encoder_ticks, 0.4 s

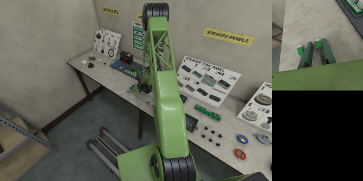R joints 12 54 138 141 64 -10, 750 -7 10, 70 43 -58, 52 -85 0, 29. Torso joints 665. Base. Camera 16 171 785, 65 -20 -74, -29 -96 0
2183,2667,3620,3657,2779,1940,29,665,0,0,2048

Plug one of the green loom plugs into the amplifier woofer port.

2183,2667,3620,3658,2780,1939,0,665,0,0,2048
